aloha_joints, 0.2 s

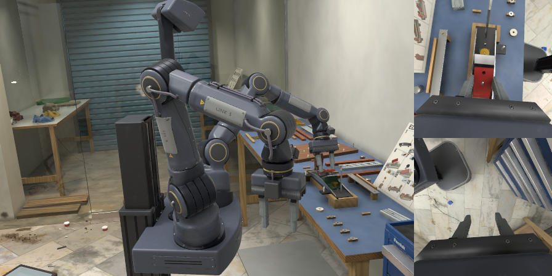R joints 49 -9 22 108 -16 71 -93, 300 -398 1088, 1 -1 -100, 94 -34 1, 55. L joints 31 35 6 77 3 64 -104, 512 377 955, 11 -40 -91, -97 -25 0, 41. Torso joints 533. Base. Camera 286 -1227 1499, -16 96 -24, 99 15 -6
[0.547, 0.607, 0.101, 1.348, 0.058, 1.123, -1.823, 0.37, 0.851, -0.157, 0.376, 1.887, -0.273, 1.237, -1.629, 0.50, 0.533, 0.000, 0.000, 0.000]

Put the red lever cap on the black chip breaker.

[0.546, 0.613, 0.101, 1.356, 0.058, 1.108, -1.822, 0.29, 0.851, -0.157, 0.376, 1.887, -0.273, 1.237, -1.629, 0.50, 0.533, 0.000, 0.000, 0.000]
